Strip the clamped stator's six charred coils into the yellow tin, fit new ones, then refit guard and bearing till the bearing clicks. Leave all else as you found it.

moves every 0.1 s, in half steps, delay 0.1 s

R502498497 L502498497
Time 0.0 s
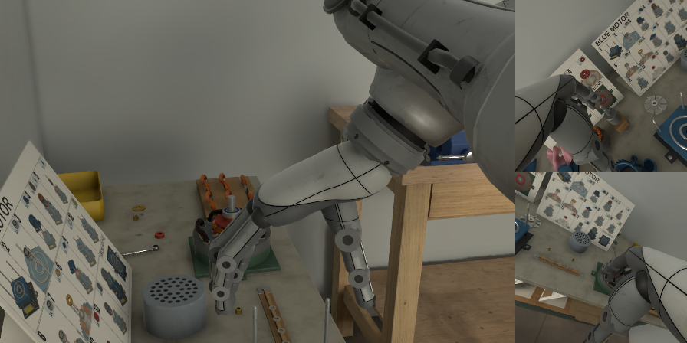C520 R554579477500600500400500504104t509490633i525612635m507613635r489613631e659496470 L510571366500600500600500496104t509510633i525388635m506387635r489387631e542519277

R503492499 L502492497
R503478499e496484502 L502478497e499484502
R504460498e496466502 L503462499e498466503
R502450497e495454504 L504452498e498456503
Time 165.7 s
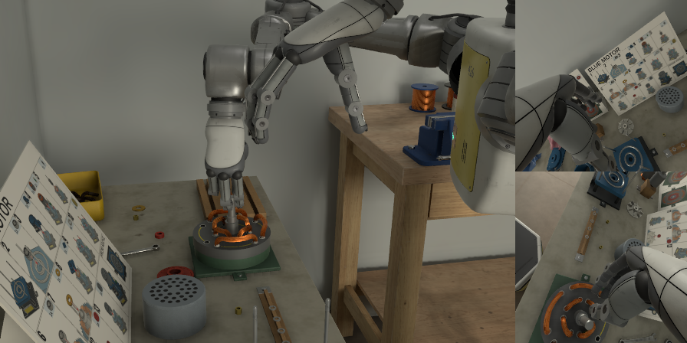C520 R491605502505592539488539409016t516535635i526566636m507567635r489543571e519537587 L516548417500600500597500524104t509510633i525388635m506387635r489387631e576513345

R490496566500538500500
R490500566500536500500
R490504566500536500500e529494548
R492510564499538502500
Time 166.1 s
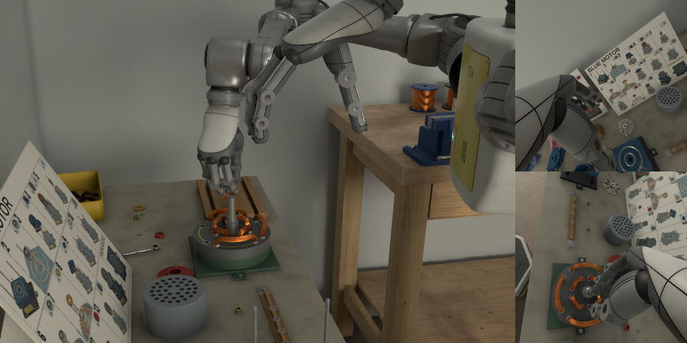C520 R489604515515592535463539415016t516535635i526566636m507567635r489543571e525536599 L516548417500600500597500524104t509510633i525388635m506387635r489387631e576513345

R493514562499538502500
R493520562500538500500
R493524562500538500500
R493526562500536500500
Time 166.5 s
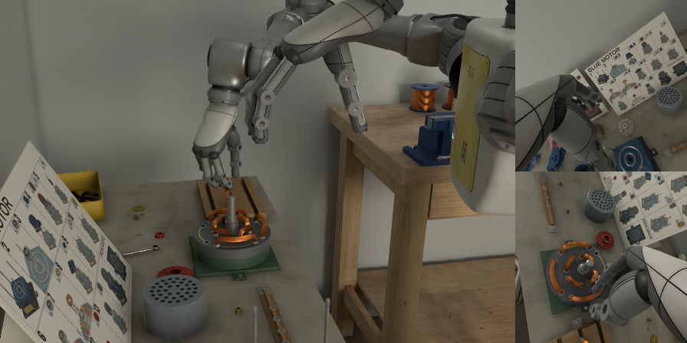C520 R488607528524593529441538428016t516535635i526566636m507567635r489543571e532536609 L516548417500600500597500524104t509510633i525388635m506387635r489387631e576513345

R493524562499536502500
R493524562501538503500
R494524561501538503500
R494524561499536502500
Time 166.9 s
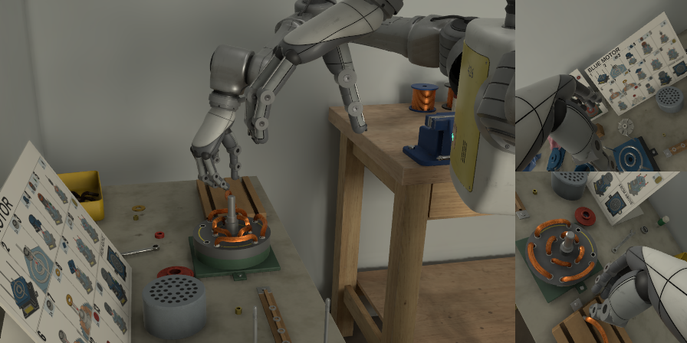C520 R486612540531593521424537447016t516535635i526566636m507567635r489543571e538540617 L516548417500600500597500524104t509510633i525388635m506387635r489387631e576513345

R493526562500536500500
R493528565502538501500e525510524
R493530558501536503500e521508519
R497524537499528502500e516510515
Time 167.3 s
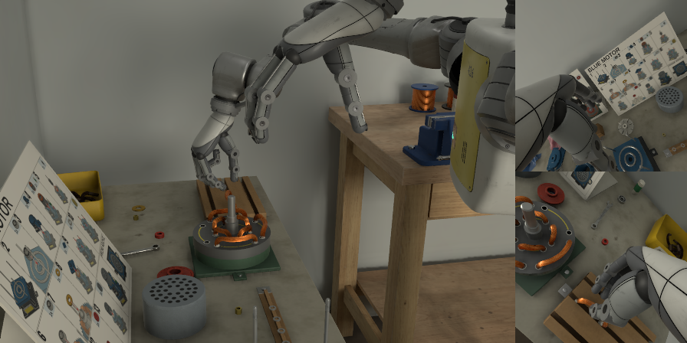C520 R484618553535593512412537470016t516535635i526566636m507567635r489543571e545543623 L516548417500600500597500524104t509510633i525388635m506387635r489387631e576513345

R502518516500520500500e506518506
R501508506e498510499
hold
hold
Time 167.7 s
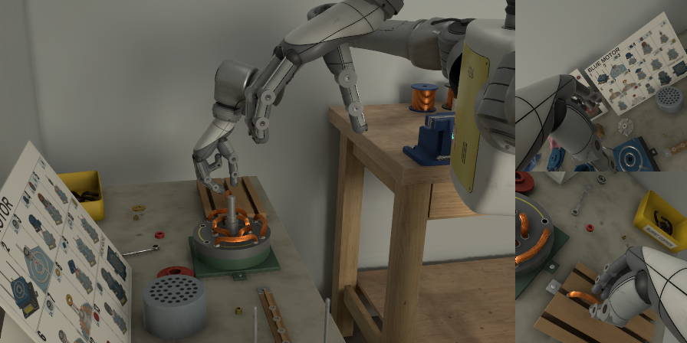C520 R484622558536593506408537484016t516535635i526566636m507567635r489543571e547545625 L516548417500600500597500524104t509510633i525388635m506387635r489387631e576514345

hold
R502512501499500502500
R500524500
R500530500
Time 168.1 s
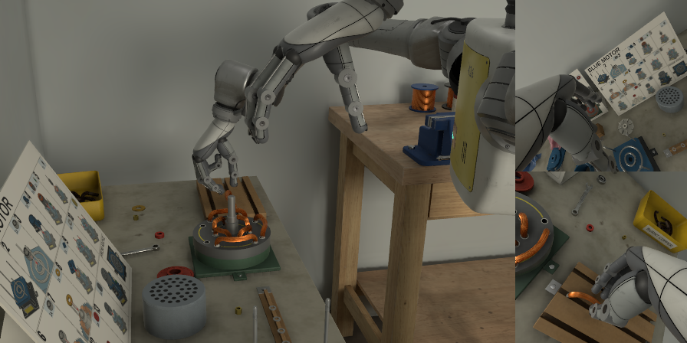C520 R484623558536593506408536483016t516535635i526566636m507567635r489543571e547545625 L516548417500600500597500524104t509510633i525388635m506387635r489387631e576513345

R503524499t500503500i500497500m500498500
R503514499t501506500i500494500m500495500
R502506501t501506500i500494500m500495500
Rt501506500i500494500m500495500
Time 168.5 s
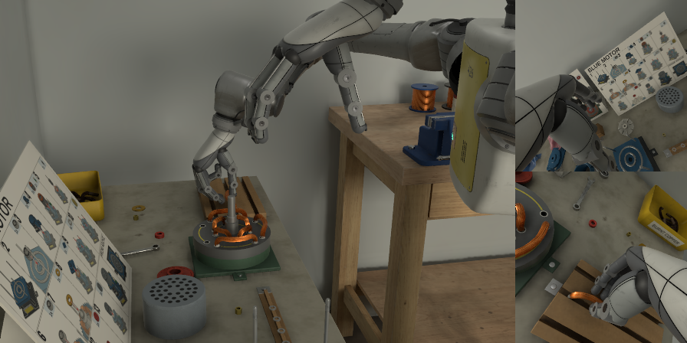C520 R484628557535593506408536483011t516537635i526564636m507565636r489543571e546548624 L515548417500600500597500524104t509510633i525388635m506387635r489387631e576513345

Rt500501500i500494500m500495500
Rt500500499i499498499m500494500
Rt501507498i499496498m500498499
Rt502514496i499496498m500499498r500500498
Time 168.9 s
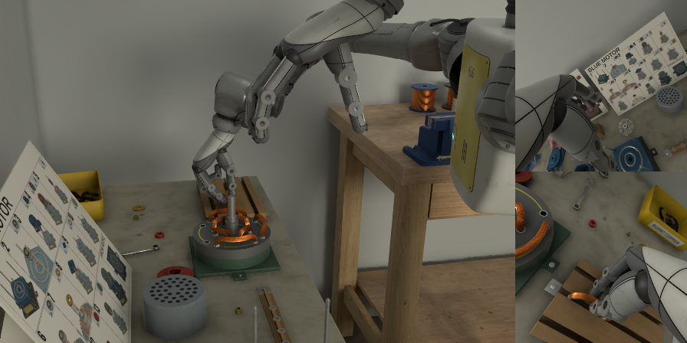C520 R483629558535593506408536483005t516537635i526559636m507559636r489543571e546549624 L516548417500600500597500524104t509510633i525388635m506387635r489387631e576513345

R504498501t502519495i499494498m500497497r500500497
R504488501t502517495i498492498m499494497r500500497
R502478501t502515495i498491497r500500497
R500466500t501514495i497490496r500500497
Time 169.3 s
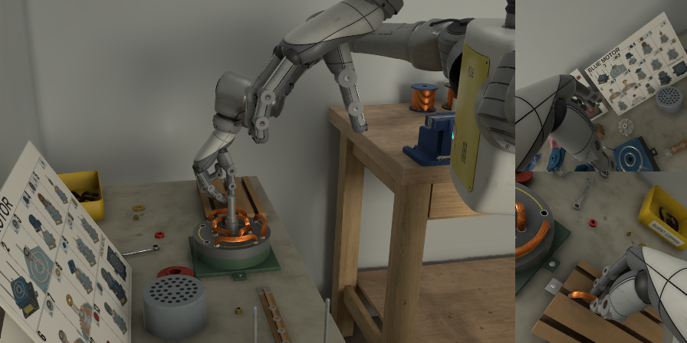C520 R484628558535593506408536483003t517541635i527560636m507560636r489543569e546548624 L516548417500600500597500524104t509510633i525388635m506387635r489387631e576513345

R500460500t501514495r500500497
R502460501t502515495m500494497r500500497
R503468499t502516495i498492497r500501497
R503482499t501516495r500501497
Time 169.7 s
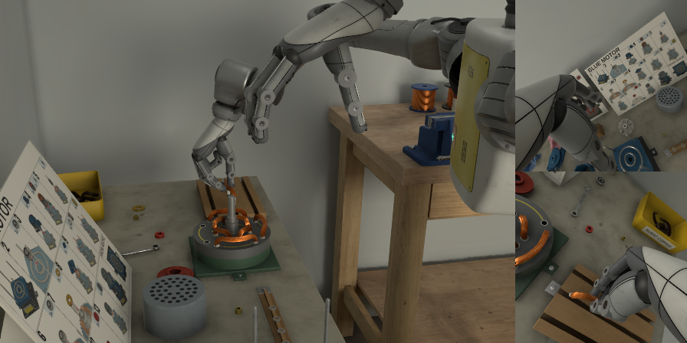C520 R484621558535593506408536483003t517540635i526559636m506559635r489543565e547544625 L516548417500600500597500524104t509510633i525388635m506387635r489387631e576513345

R502492501t501516495
Rt501516494r500501498
Rt501516494
R503494499t501516494r500501499
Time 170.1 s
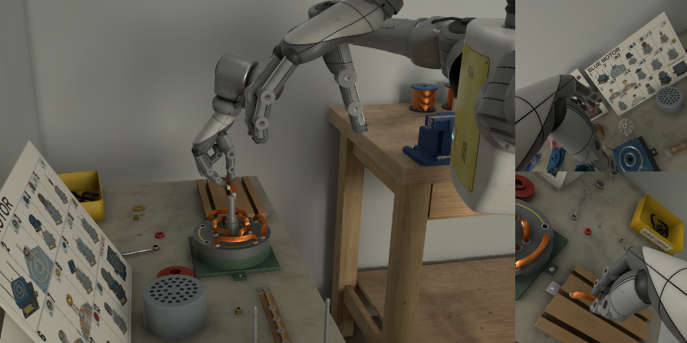C520 R484619558535593506408536483003t517540635i526559636m507559635r489545562e547543625 L516548417500600500597500524104t509510633i525388635m506387635r489387631e576513345

R500476493t501515495r499502499
R498456482t501515495
R494448448501500498500t501515495e466470468
R490446417502500497500t501515495
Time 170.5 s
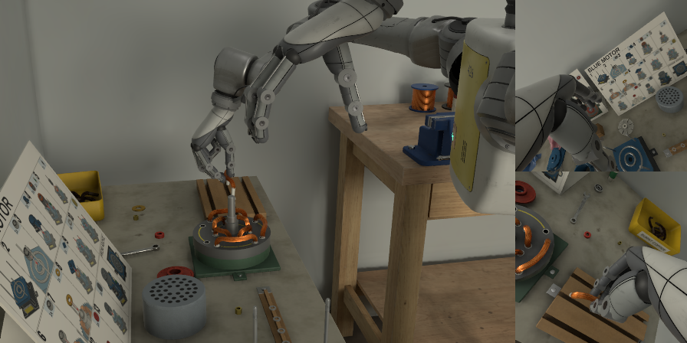C520 R483614556535593506408536483003t517540635i526559636m507559635r489547560e547541624 L516548417500600500597500524104t509510633i525388635m506387635r489387631e576513345

R486448397502500497500t501515495
R485450395502500497500t501515495
R484450396502502497500t501515495
R487454396t501515495e443472415
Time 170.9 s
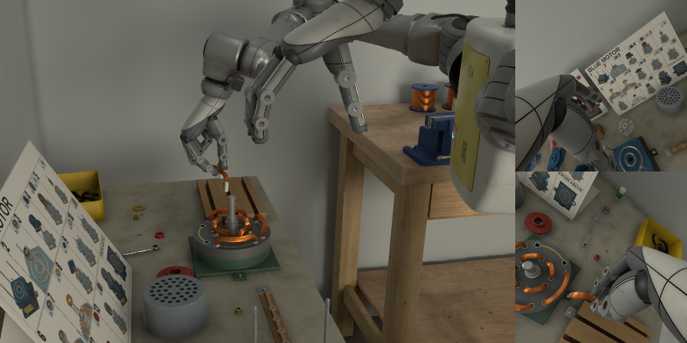C520 R480604536537592507409538484003t517540635i526559636m507559635r488547560e534536612 L515548417500600500597500524104t509510633i525388635m506387635r489387631e576513345

R487468393499500497500t501515495
R487486396499500497500t500515495
R490520424501502498500t500515495
R494548455t500515495
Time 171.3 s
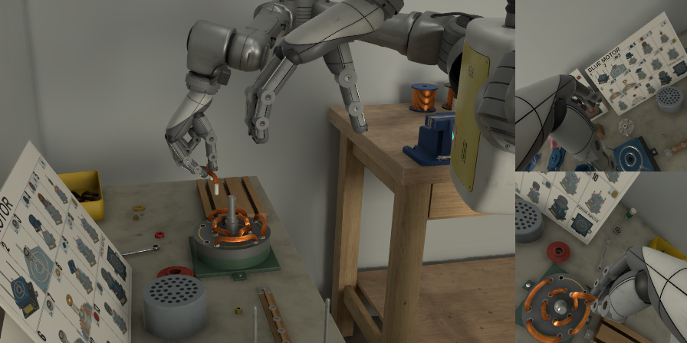C520 R476597514540591508410541485003t517540635i526559636m507559635r488547560e522532593 L516548417500600500597500524104t509510633i525388635m506387635r489387631e576513345

R499566483500500500500t500515495
R503568499t500515495
R504556505t500515495
R503540502t500515495
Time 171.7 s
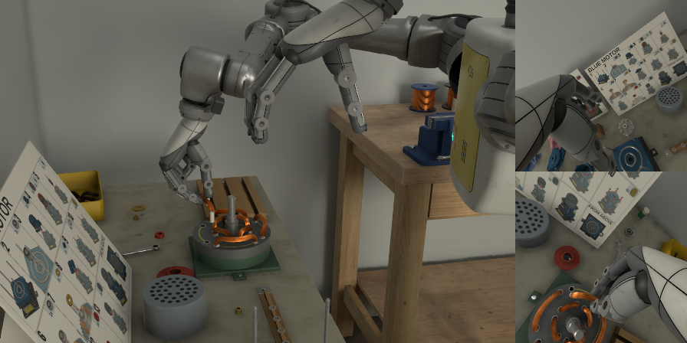C520 R475609508541591509410542486003t517540635i526559636m507559635r488547560e519540587 L515548417500600500597500524104t509510633i525388635m506387635r489387631e576513345

R502522501t500515495
Rt500515495
Rt500515495
Rt500515495
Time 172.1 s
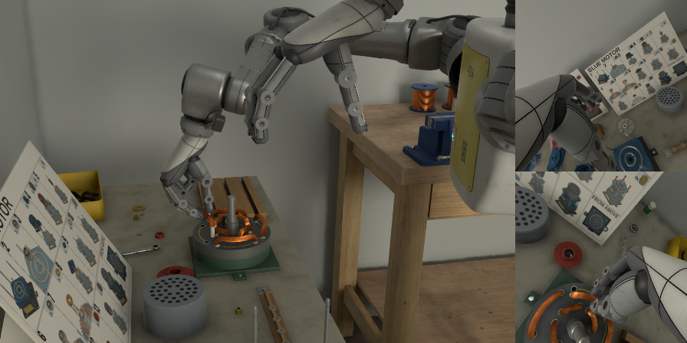C520 R475615508541591508410541486003t517540635i526559636m507559635r488547560e519543587 L516548417500600500597500524104t509510633i525388635m506387635r489387631e576513345

R503498502t500515495
Rt500515495
Rt500515495
R503498502t499515495
Rt499515495
Rt499515495
Rt499515495
Rt499515495
R499500502498500499500t499515495
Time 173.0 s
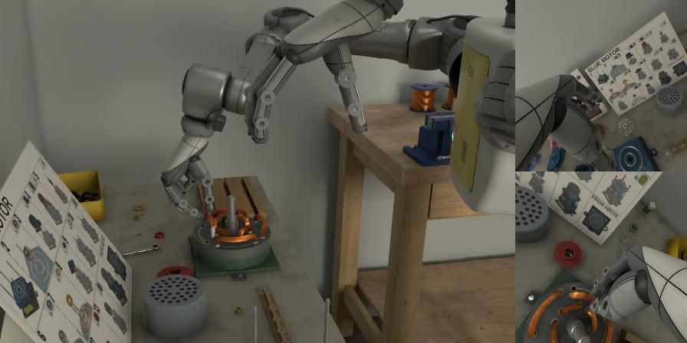C520 R475615508540591508410541486003t517540635i526559636m507559635r488547560e519543587 L516548417500600500597500524104t509510633i525388635m506387635r489387631e576513345

R493502500497500501500t499515495
R488506500494500501500t499515495i499493497
R488506500t499515495
R493506500497500501500t499515495
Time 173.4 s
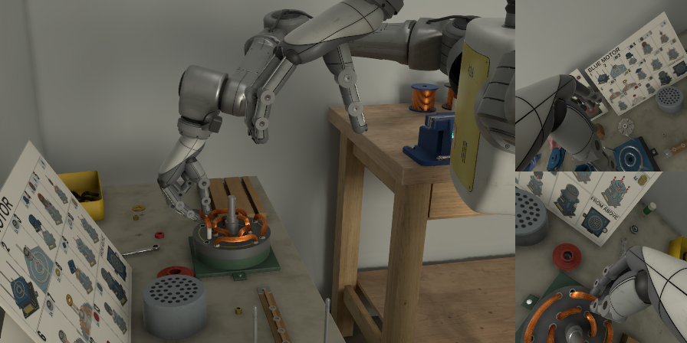C520 R473617508541591506410541485003t517540635i526559636m507559635r488547560e519545587 L516548417500600500597500524104t509510633i525388635m506387635r489387631e576513345

R497506501t499515495i498493498e498502496
R502508501t499515495e498502496
R502508501t499515495e498502496
R502508501t499515495e498504496
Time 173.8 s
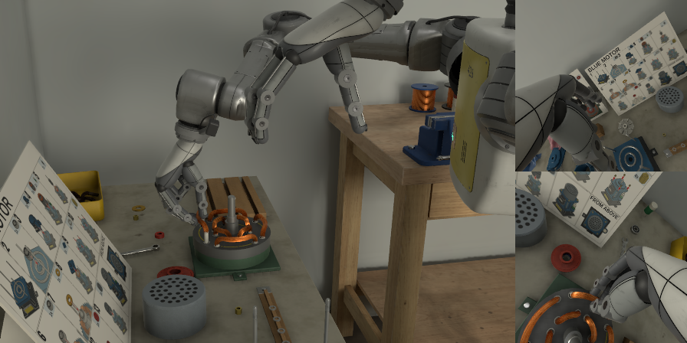C520 R472618508540591506410541484003t517540635i526559636m507559635r488547560e518545587 L516548417500600500597500524104t509510633i525388635m506387635r489387631e576513345

Rt499515495e498504496
Rt499515495
Rt499515495
R503498502t498515495
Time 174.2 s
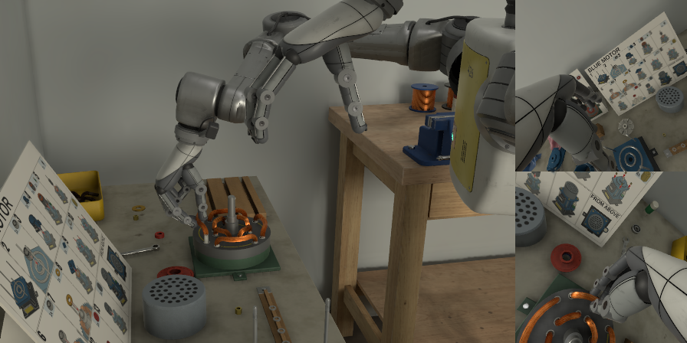C520 R472619508540591506410541484003t517540635i526559636m507559635r488547560e518546587 L516548417500600500597500524104t509510633i525388635m506387635r489387631e576513345

R503502502t498515495
R503508502t498515495
R502512501t498515495
R502512501t498515495
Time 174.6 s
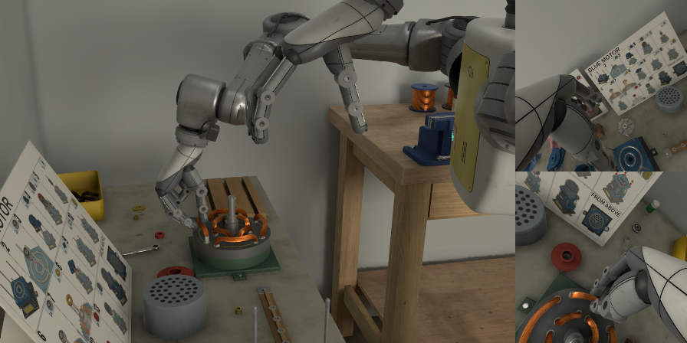C520 R472621508540591506410541484003t517540635i526559636m507559635r488547560e518546587 L516548417500600500597500524104t509510633i525388635m506387635r489387631e576513345

R502510501t499508498i499496499m500497499
R503506502t500501500i500499500m500499500
Rt500499500i500501500m500501500
hold
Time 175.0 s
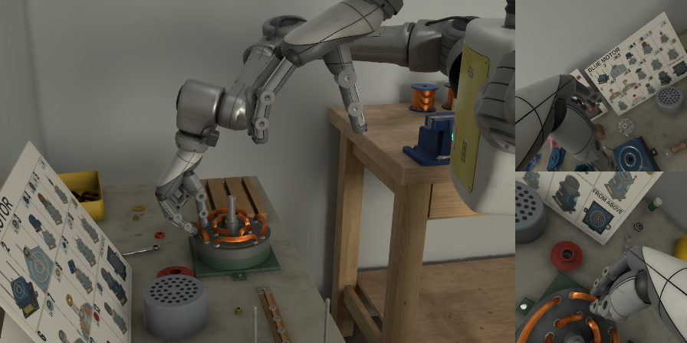C520 R472623508540591506410541484005t516538635i526560636m507560636r488547560e518548586 L516548417500600500597500524104t509510633i525388635m506387635r489387631e576513345

Ri500501500m500501500
Rt500499500i500502500m500501500
Rt499496499i500505499m500505499
Rt499494499i500507499m500507499r500498505
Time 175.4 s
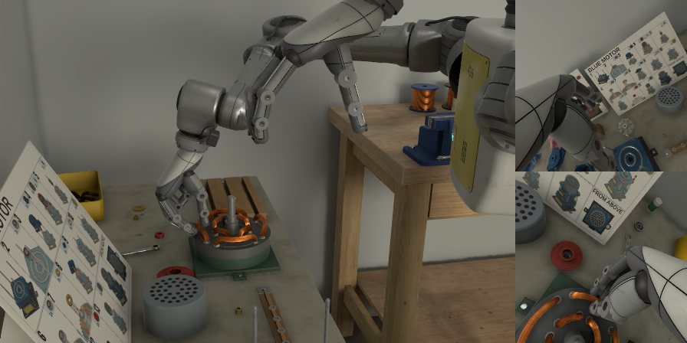C520 R472623508540591506410541484008t516537635i526562636m507562636r488547560e518548586 L516548417500600500597500524104t509510633i525388635m506387635r489387631e576513345

Rt499496499m500506500r500499505
Rm500503501r501499506
R502490501r501499506
R502472501t500501500i499500500
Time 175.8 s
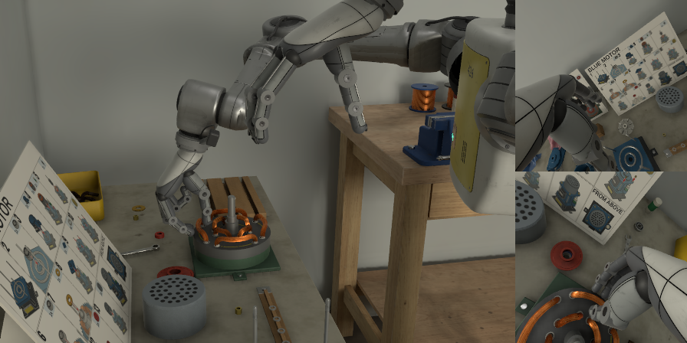C520 R472623508540591506410541484019t516533634i526568635m507568635r489545566e518548586 L516548417500600500597500524104t509510633i525388635m506387635r489387631e576513345

R502454497498500503500t499497500i499503500m500503500r500498504
R500444488498500511500t499494500i500507500m500507500r500499502
R496456473498500518500t498490500i500510500m500510500
R489486447497500527500t498489500i500511500m500511500
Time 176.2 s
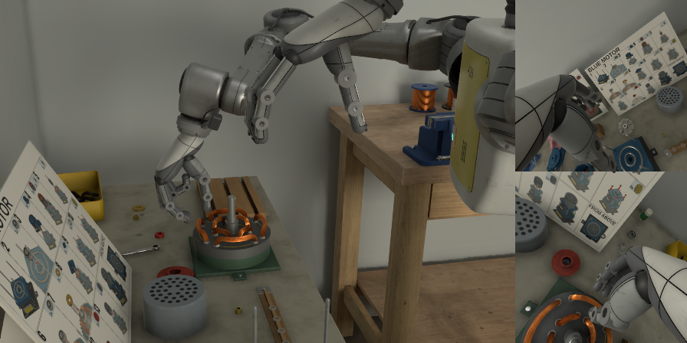C520 R472614506536593505408536484028t515529634i526573635m507573636r489543571e519544587 L516548417500600500597500524104t509510633i525388635m506387635r489387631e576513345

R485516428495498533500t498489500i500510500m500511500
R485532421494498534500t498489500i500510500m500510500
R486540426492498533500t498489500i500510500m500510500e488550453
R492546442494498532500t498491500i500510500m500509500
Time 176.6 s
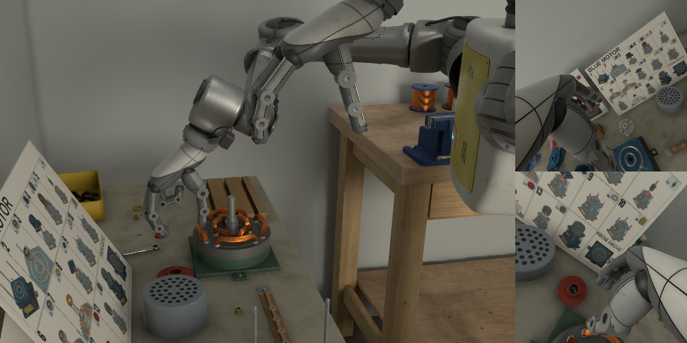C520 R467617491514599502403514483056t513515634i526587635m507587636r489543571e516548580 L515548417500600500597500524104t509510633i525388635m506387635r489387631e576513345

R498550463495498526500
R500546486
R501534498
R502516501
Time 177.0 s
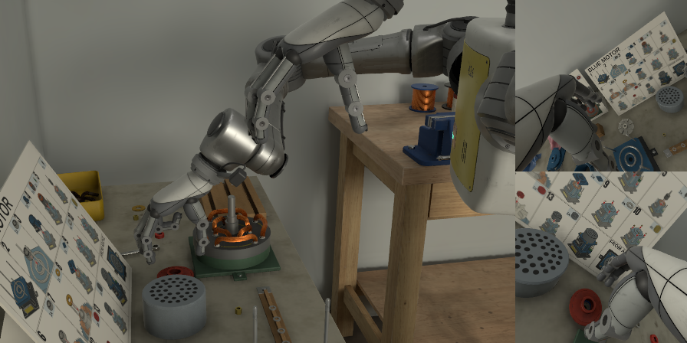C520 R465627484501600500402501481070t512508634i526595635m507594636r489543571e515558574 L516548417500600500597500524104t509510633i525388635m506387635r489387631e576513345

hold
hold
R498510499
R494524498499502502500
R496528499
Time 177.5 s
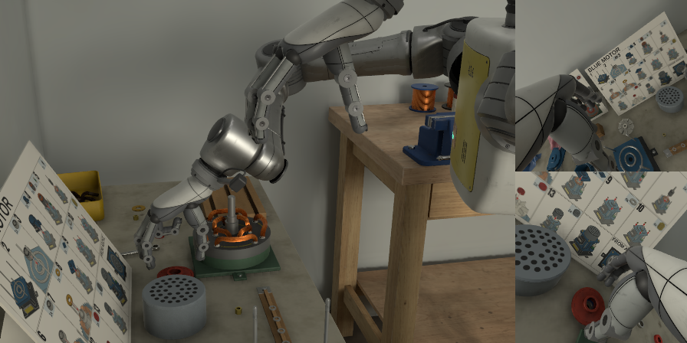C520 R465629484500600500402500481071t512508634i526595635m507594636r489543571e515561574 L516548417500600500597500524104t509510633i525388635m506387635r489387631e576513345

R500526500
R502522501e500510493
R503518502t500502500i500498500m500498500
R502508501t501505500i500495500m500495500
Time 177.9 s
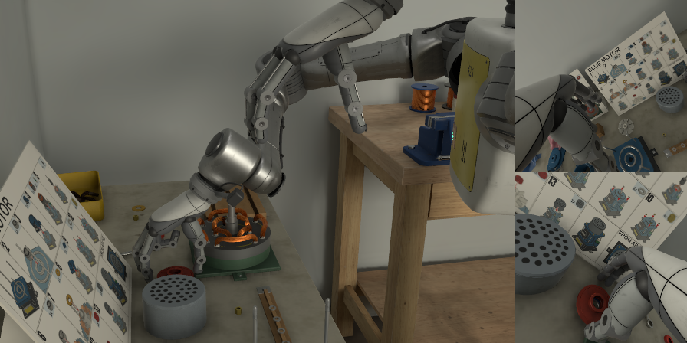C520 R464635484500600500402500482071t512508634i526595635m507594636r489543571e516565572 L516548417500600500597500524104t509510633i525388635m506387635r489387631e576513345

R502504501
Ri500495500m500495500
Ri500495500m500495500
Rt501504500i500495500m500495500
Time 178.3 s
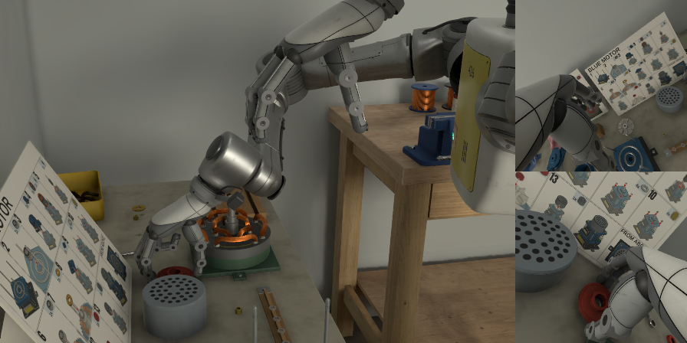C520 R464636484500600500402500482064t512509634i526589635m507589636r489543571e516565572 L516548417500600500597500524104t509510633i525388635m506387635r489387631e576513345

Rt500500499i500495500m500500499
Ri500495500
Rt500504500i500499500m500497499
Rt501510501i500498500m500495500r500500498
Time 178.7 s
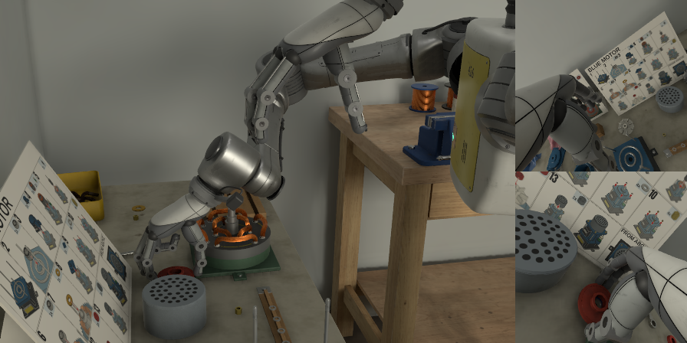C520 R464636483500600500402500482062t512508633i526584636m507588635r489543571e516565572 L516548417500600500597500524104t509510633i525388635m506387635r489387631e576513345

R503500502t501514500i499496499m500493499r500500497
R503488502t501514500r500500497
R502476501t501514499i499494499m500493499r500500497
R501464503t501513499m500493499r500500497
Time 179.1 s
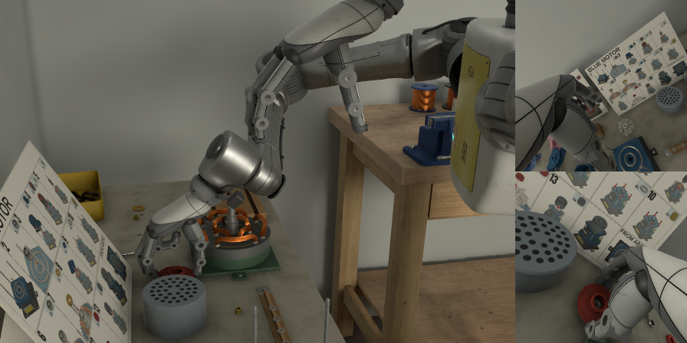C520 R464634484500600500402500482052t513515634i525583635m507583634r489543568e516565572 L516548417500600500597500524104t509510633i525388635m506387635r489387631e576513345

R503462502t500507499i500494500m500494500r500500497
R503466502t500507500i500494500m500494500r500500497
R502474501t500499501i501500501m500500501r500500506
Rt500500501i501499501m500499501
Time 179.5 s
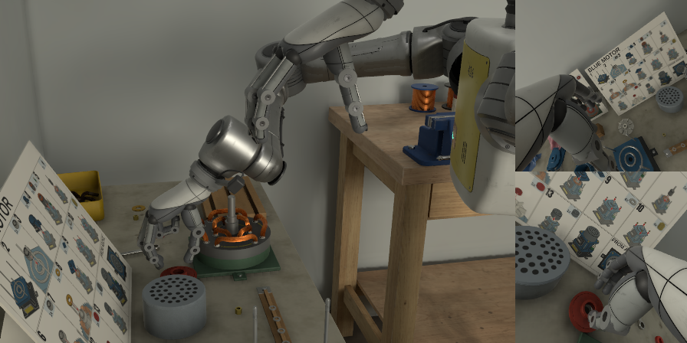C520 R464628484500600500402500482032t515526633i525575635m507575634r489543565e515561573 L516548417500600500597500524104t509510633i525388635m506387635r489387631e576513345

Rt500502501i500497501m500497501
Ri500495500
Rt501504500i500494500m500495500
Rt501505500i500494500m500495500
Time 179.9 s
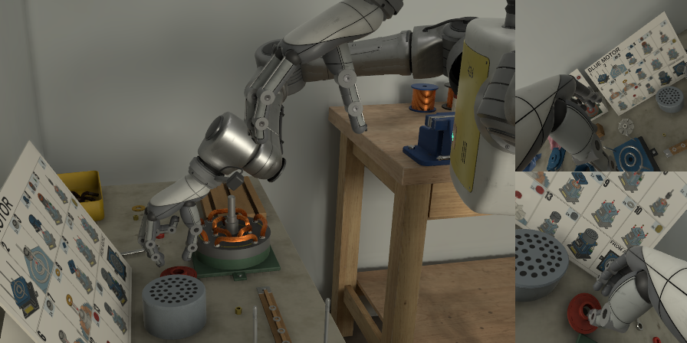C520 R464627484500600500402500482029t515527634i526572636m507573635r489544572e515560573 L515548417500600500597500524104t509510633i525388635m506387635r489387631e576513345

Rt501505500i500494500m500495500
Rt501504500i500494500m500495500
Rt501504500i500494500m500495500
Rt501504500i500494500m500495500
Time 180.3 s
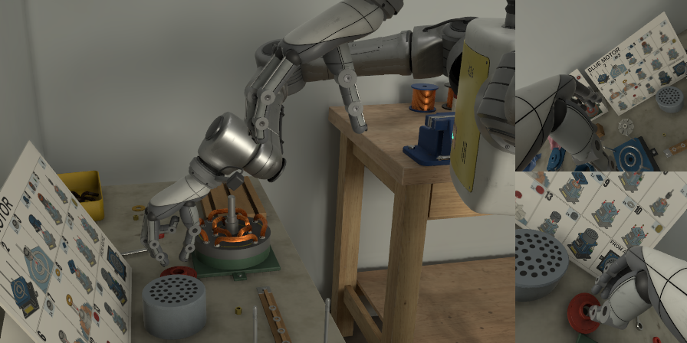C520 R464627484500600500402500482016t516533634i526564636m507566635r489544572e515560573 L516548417500600500597500524104t509510633i525388635m506387635r489387631e576513345

Rt501504500i500493500m500495500
Rt501504500i500493499m500495500
Rt501504500i500495499m500495500
Rt501504500m500495500
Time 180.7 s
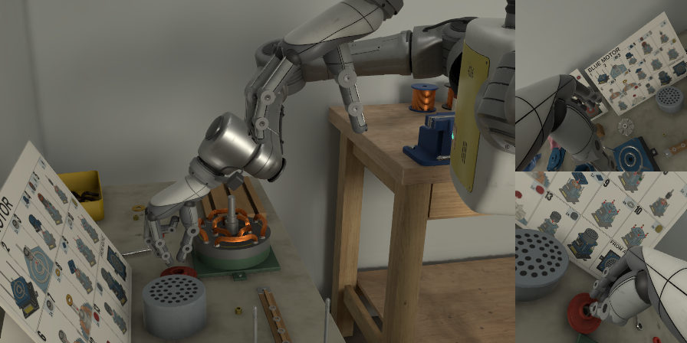C520 R464627484500600500402500482004t516538634i526556635m507560636r489544572e515560573 L516548417500600500597500524104t509510633i525388635m506387635r489387631e576513345

Rt500499500i500508500m500504500
Rt499495500i500512501m500509500
Rt499491500i500514500m500512500
Rt498490500i500512500m500512500
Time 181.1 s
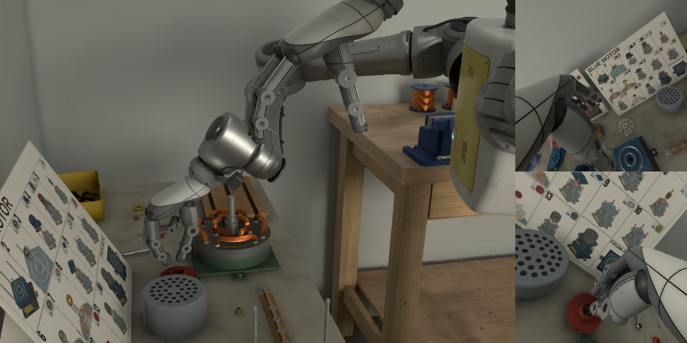C520 R464627484500600500402500482011t516536634i526564636m507564635r489544572e515560573 L516548417500600500597500524104t509510633i525388635m506387635r489387631e576513345

Rt498490500i500511500m500511500
Rt498489500i500511500m500511500
Rt498489500i500511500m500511500
Rt498489500i500511500m500511500
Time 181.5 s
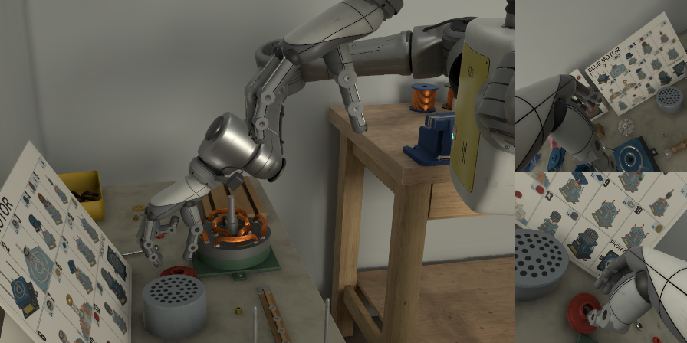C520 R464627484500600500402500482039t514523634i526579635m507578635r489544572e515560573 L516548417500600500597500524104t509510633i525388635m506387635r489387631e576513345

Rt498489500i500511500m500511500
Rt498489500i500510500m500511500
Ri500507500
hold
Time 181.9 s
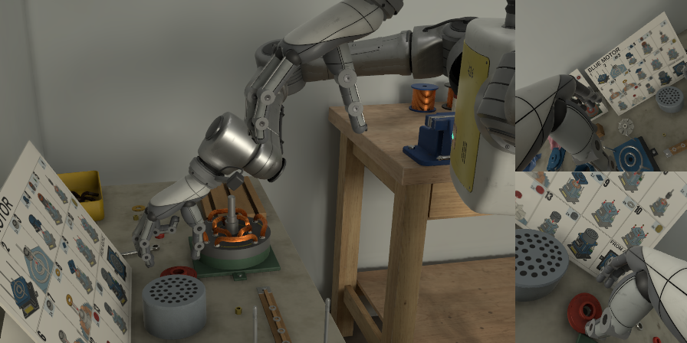C520 R464627484500600500402500482067t512510634i526592636m507593636r489544572e515560573 L516548417500600500597500524104t509510633i525388635m506387635r489387631e576513345

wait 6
R502496501
hold
hold
R502500501500502500500
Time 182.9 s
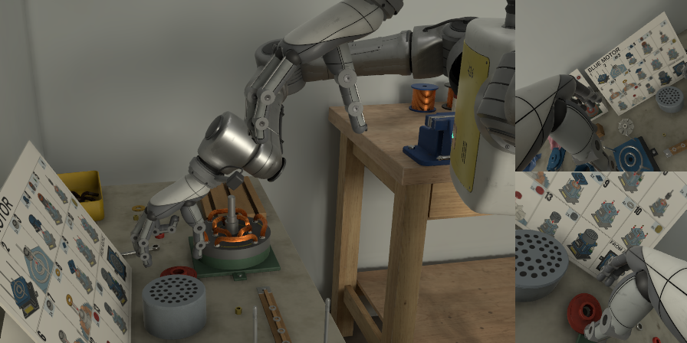C520 R464627483500600500402500482071t511507634i526594636m507595635r489544572e515560573 L516548417500600500597500524104t509510633i525388635m506387635r489387631e576513345

R503504502500510500500
R506510502500520500500
R508516503500530500500
R508520503500532500500
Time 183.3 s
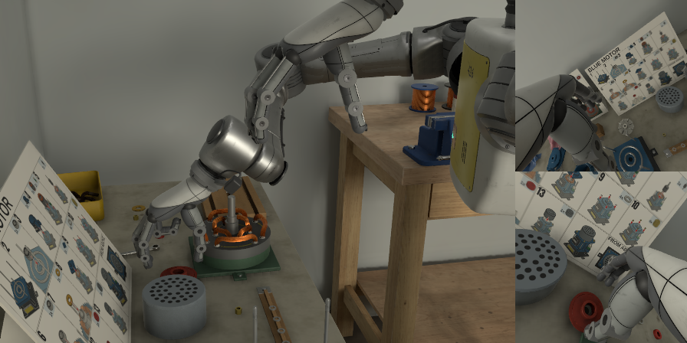C520 R464628484500600500400500492071t511507634i526594636m507595635r489544572e515561572 L516548417500600500597500524104t509510633i525388635m506387635r489387631e576513345

R506522502502524501500
R504524501502514501500
R503524502
R503522502500502500500i500499500m500498500e501512491
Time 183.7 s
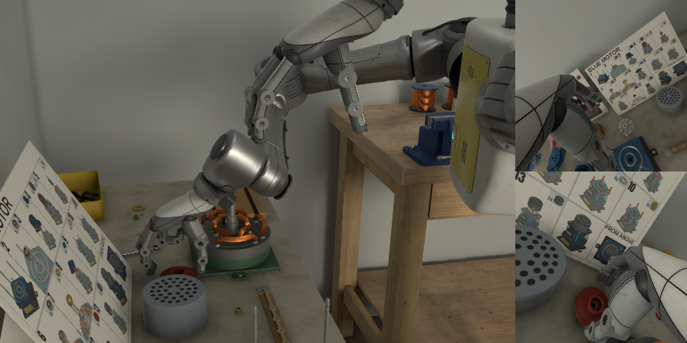C520 R465634484500600500400500507071t511507634i526594636m507595635r489544572e515566567 L516548417500600500597500524104t509510633i525388635m506387635r489387631e576513345

R502514501t501503500i500495500m500495500e501504496
Rm500495500
Ri500495500m500495500
Rt501503500i500495500m500495500
